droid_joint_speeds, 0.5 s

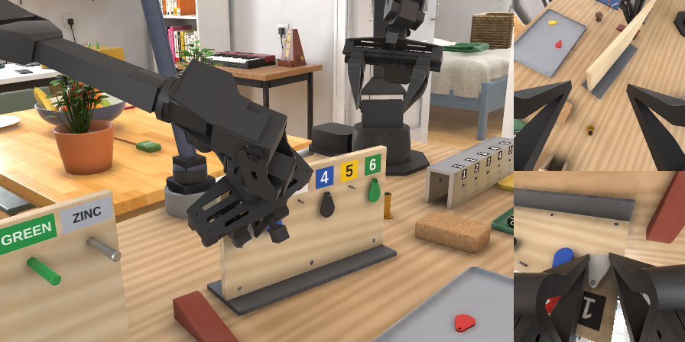R joints 36 28 83 35 89 -150, 329 -130 101, -56 30 -78, -10 -95 -30, 23. L joints 45 -16 118 21 41 154, 303 157 216, 26 -60 -76, -88 -47 7, 66. Camera 847 -529 402, -74 60 -32, 64 77 -3

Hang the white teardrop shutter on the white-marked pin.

[-0.04, 0.00, 0.01, 0.03, -0.05, -0.07, 0.81, 0.00, 0.00, 0.00, 0.00, 0.00, 0.00, 0.00]
